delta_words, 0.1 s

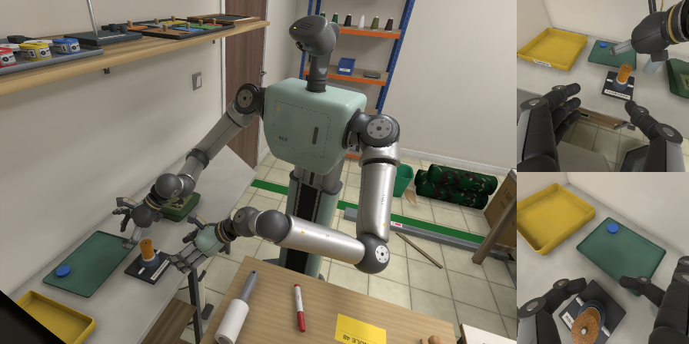R -396 694 654, -64 72 -27, -43 -5 90, 43, tips 0 -31 129, 23 102 129, 0 29 130, -23 102 130. L -181 639 563, -78 61 11, 13 -1 99, 66, tips 0 42 145, 23 -41 146, 0 -41 146, -23 -41 146. Base. Camera 827, 3 54 84, 100 -6 0

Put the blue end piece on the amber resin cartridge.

R left 47 down 14 near 9 tipaway 1 cw 4 close 1t500500500i500500500m500500500r500500500 L right 0 open 1t500500500i500500500m500500500r500500500 B500500500
